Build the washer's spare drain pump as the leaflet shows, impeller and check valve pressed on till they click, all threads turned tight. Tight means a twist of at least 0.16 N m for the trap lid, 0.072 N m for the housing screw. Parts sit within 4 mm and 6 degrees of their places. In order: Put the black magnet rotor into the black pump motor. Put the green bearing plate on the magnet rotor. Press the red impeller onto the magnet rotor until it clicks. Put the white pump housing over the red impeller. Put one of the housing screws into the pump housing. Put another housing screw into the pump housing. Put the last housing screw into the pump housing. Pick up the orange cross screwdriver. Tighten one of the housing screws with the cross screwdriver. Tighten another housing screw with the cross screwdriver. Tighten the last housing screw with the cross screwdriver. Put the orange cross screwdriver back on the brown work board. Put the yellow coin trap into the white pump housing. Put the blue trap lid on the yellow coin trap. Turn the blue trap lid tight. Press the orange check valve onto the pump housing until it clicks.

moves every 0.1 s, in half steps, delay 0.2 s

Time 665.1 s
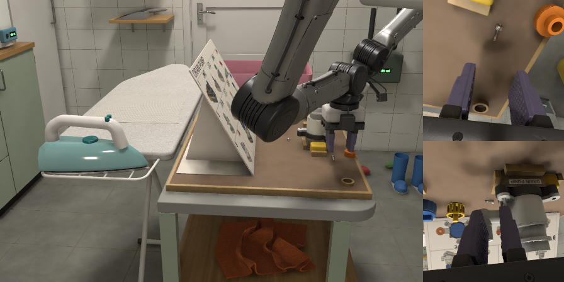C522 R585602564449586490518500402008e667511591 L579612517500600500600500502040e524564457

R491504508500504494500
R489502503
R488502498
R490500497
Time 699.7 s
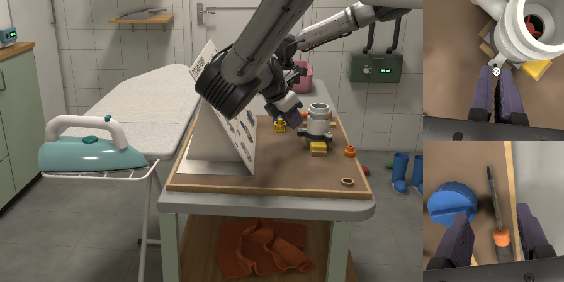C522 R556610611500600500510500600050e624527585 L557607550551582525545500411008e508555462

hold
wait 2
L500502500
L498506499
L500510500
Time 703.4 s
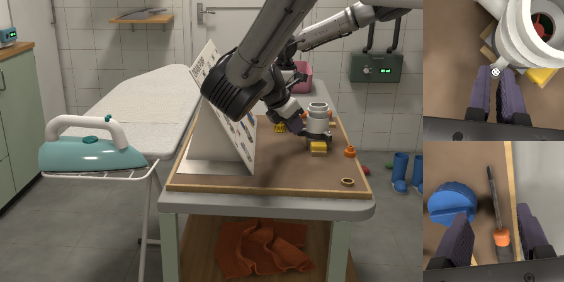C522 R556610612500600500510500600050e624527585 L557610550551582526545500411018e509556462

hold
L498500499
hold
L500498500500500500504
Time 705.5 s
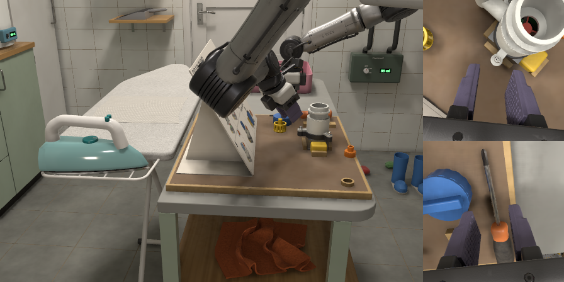C522 R563613611500600500511500599026e630529585 L554600550551582526545500411032e504553461

R500536500 L500500500
R500528500
R500516500
R500508500
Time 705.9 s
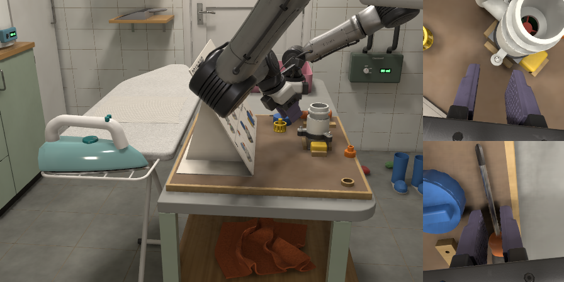C522 R563621611500600499511501599018e626532582 L554600550551582526545500411032e504553461

hold
R500500500
R500500500500500500482
hold
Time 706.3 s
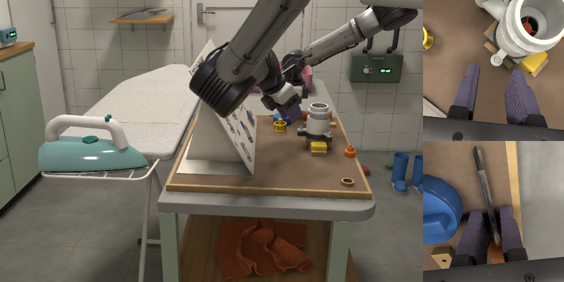C522 R563623611500600500511500599018e626533582 L554600550551582526545500411032e504553461

hold
hold
hold
hold
hold
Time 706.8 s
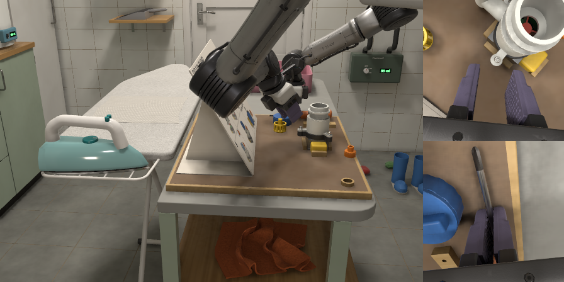C522 R563623611500600500511500599005e626533582 L554600550551582526545500411032e504553461

hold
R500488500 L500486500
R500474500501502498500 L501468498501500503522
R501452503499508496500 L499446496508498509500
R501428503497514491500 L501430492515496519500
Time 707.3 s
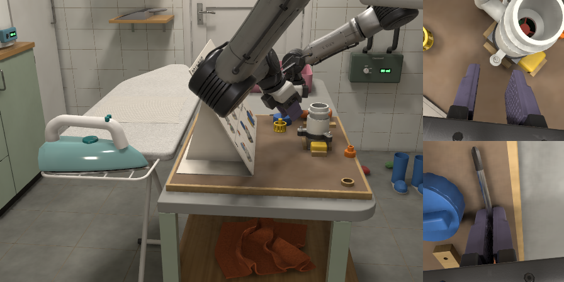C522 R563620611500600500511500599005e627531583 L554597550551582526545500411032e503553461

R503406499495528484500 L503422484524496535500
R502394492491540474500 L505422477531494548500
R496404473487550469500 L507420473535492555500
R485422447483554467500 L505418472536492558500
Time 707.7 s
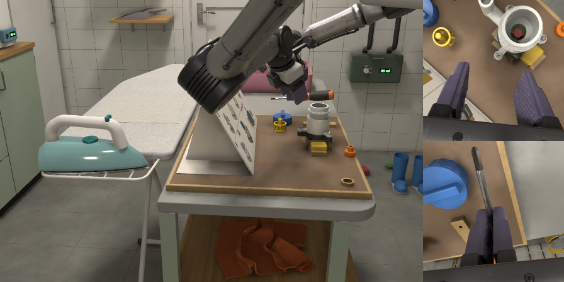C522 R564602610511599495530501595005e630523588 L554581546529586541545526415054e498550458

R475452414479556468500 L502420473534490559500
R466478390476556469500 L502426473528490555500
R460492376472556470500 L504442480519492544500
R456492375470554476500 L502462488512496529500
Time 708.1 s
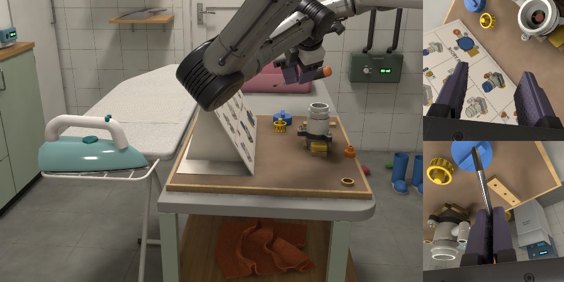C522 R560590594528592473566502575005e622522587 L555564540489577562531562428054e499550461

R456486381471552480500 L501484496506498514500
R460484389472548483500 L501496498
R470486417476538488500
R479488447483526493500
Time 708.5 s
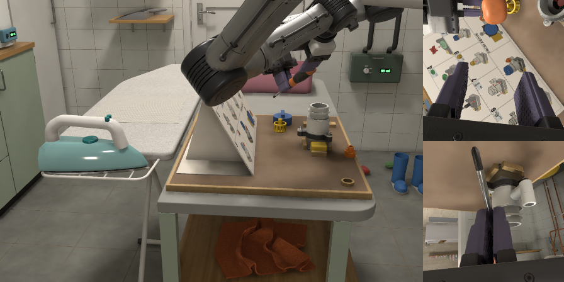C522 R551588568526579445590501544005e616529581 L556559538478571566524570433054e500549465

R489492475
hold
hold
hold
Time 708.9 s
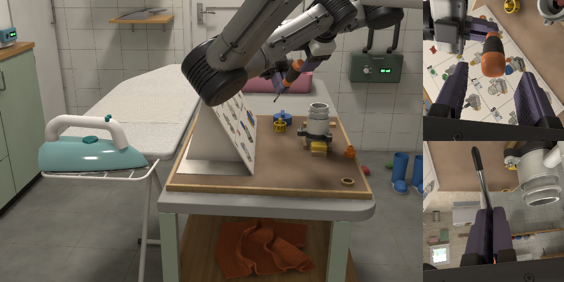C522 R548586561522574436594501533005e616532580 L556559538478572566524570432054e500549465

hold
L498506506499500502492
L496512513
L495522522
L491532529
L490536532
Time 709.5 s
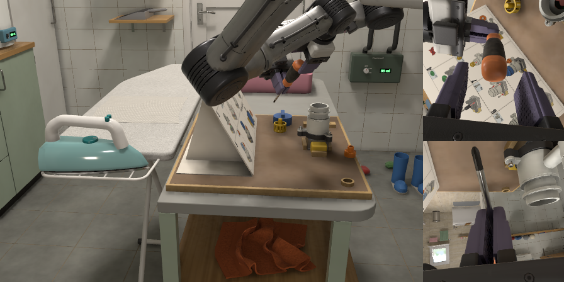C522 R548586561522574436594501533005e616532580 L555561541477572566523570432054e501549465

L490536532
L491530529
R500500500498502499500 L493524521
L495516515
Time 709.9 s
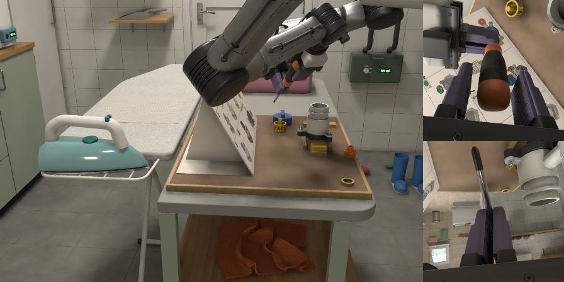C522 R548586561522574436594501533005e616532580 L553569548477572566523570432046e501549465

R500500500500500500500 L498510508
L499504504
hold
hold
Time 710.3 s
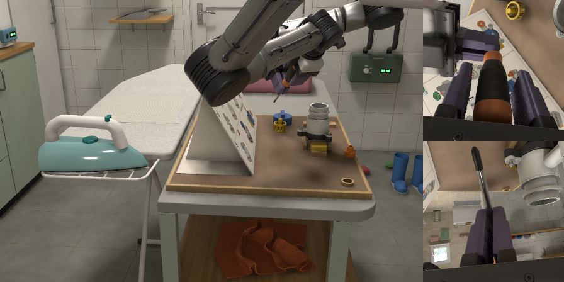C522 R548586561522574436594501533005e616532580 L552572550477572566523570432046e502549466

L500498500500498500460
L500498500500498500460
L500500500500500500460
L500500500500500500460
L500500500500500500465
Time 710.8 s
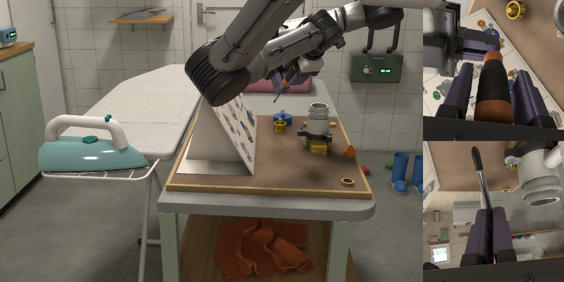C522 R548586561522574436594501533005e616532580 L552571550477572566524570432035e502550466

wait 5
R500500500500500500515
hold
hold
hold
hold
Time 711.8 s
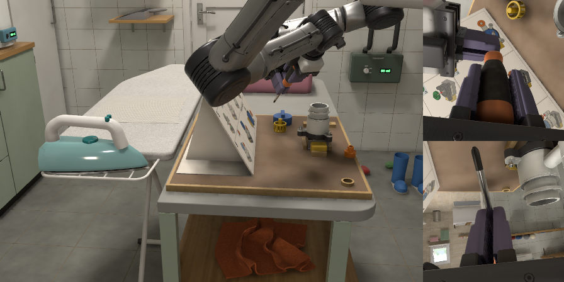C522 R548586561522574436594501533005e616532580 L552571550477572566524570432029e502550466

hold
hold
hold
R499494504
R496486511
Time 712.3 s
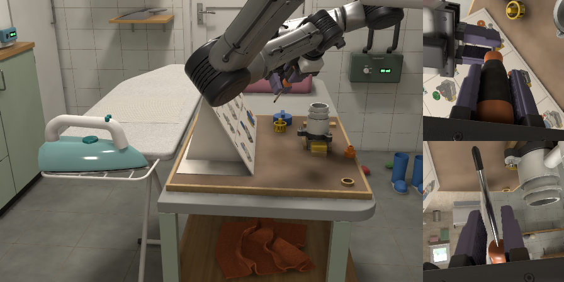C522 R548586561522574436594501533020e616532580 L552571550477572566524570432029e502550466

R495476528504502501540
R499470548510502501540
R510470573522504503540
R527478593537508508540
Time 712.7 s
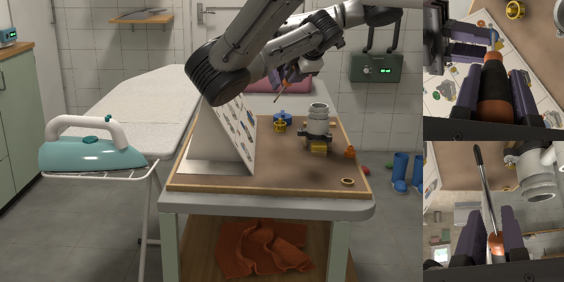C522 R547582567521576438595500532020e616528582 L552571550477572566524570432029e502550466

R539484607549512510540 L502498501499496496500
R546490613555514511533 L502496501498488487500
R546492613555514513500 L504492501495474475500
R545494609553514513500 L503486503491456462500
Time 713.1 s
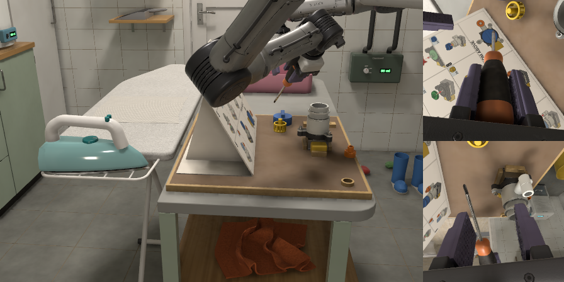C522 R555578589511593466597497524055e629520590 L552571550478573564530568433029e503550466

R538494590543510512500 L506484506488444452500
R526496563531506508500 L506484506487436450500
R514498534517504505500 L504484506486432451500
R505500512508502502500 L504486508485430455500
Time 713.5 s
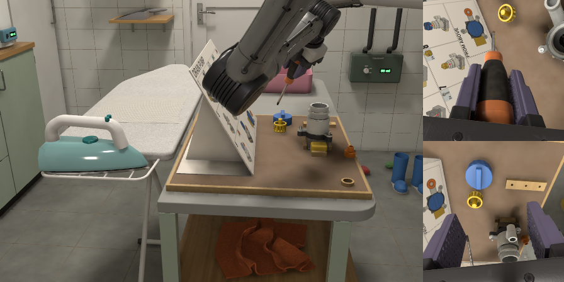C522 R562577607501600494599500516070e639516593 L553568551481583552567550445029e510554467

L505488510484428459500
R498500499 L505490512482424465500
L505492512481428469500
L505494510483436476500e553496532
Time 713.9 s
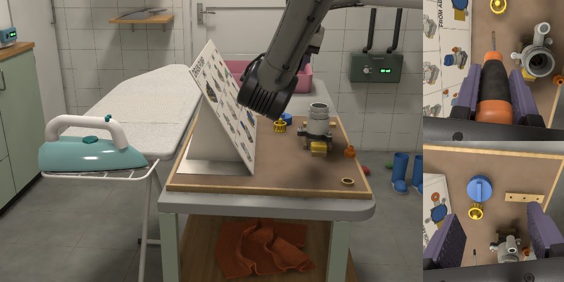C522 R563577610500600500599500515070e642515593 L554565553489595530599514494029e531560473

L503496509483442480500e486476537
L501498509482438484500e428452548
L499498510480426485500e421442550
L504500506481418486500e448454538
